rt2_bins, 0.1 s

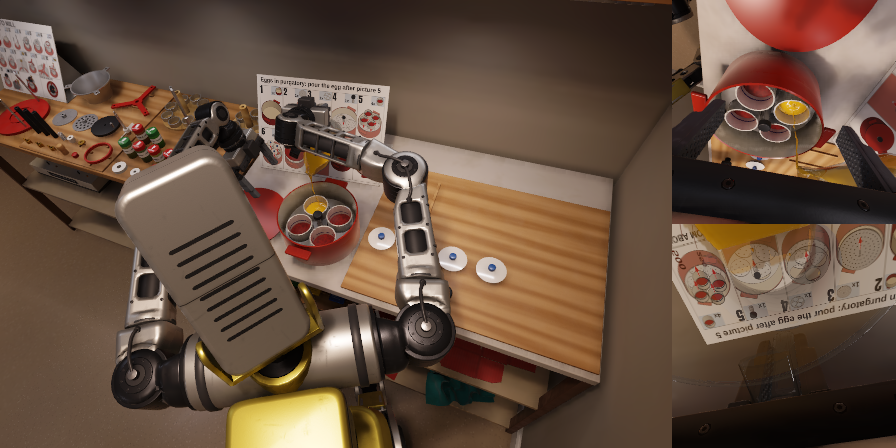R 707 -114 296, 83 -34 -43, 38 92 0, 22. L 585 63 199, -16 -34 -93, 91 -42 0, 110. Base. Camera -163 -129 964, 59 2 -81, -12 -99 -12

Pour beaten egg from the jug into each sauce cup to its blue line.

0 129 128 127 130 131 128 254 128 128 128 128 128 128 0 128 128 128
